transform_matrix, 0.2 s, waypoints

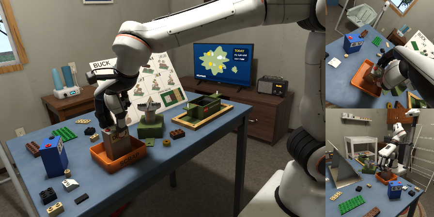R 518 338 97, 0 0 -100, 100 1 0, 41, tips 21 37 176, 33 99 178, 9 99 178, -15 61 79, -31 60 72. Base. Camera -44 609 398, 71 -60 -37, -67 -74 -9
matrix: -0.010 1.000 0.003 0.518 1.000 0.010 0.001 0.338 0.001 0.003 -1.000 0.097; gripper: 0.041; thumb: 0.021 0.037 0.176; index: 0.033 0.099 0.178; middle: 0.009 0.099 0.178; ring: -0.015 0.061 0.079; little: -0.031 0.060 0.072
base: 0.000 0.000 0.000

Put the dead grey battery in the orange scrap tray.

matrix: -0.011 1.000 0.003 0.517 1.000 0.011 0.002 0.337 0.002 0.003 -1.000 0.096; gripper: 0.027; thumb: 0.021 0.039 0.176; index: 0.033 0.098 0.178; middle: 0.009 0.098 0.178; ring: -0.014 0.060 0.079; little: -0.030 0.059 0.072
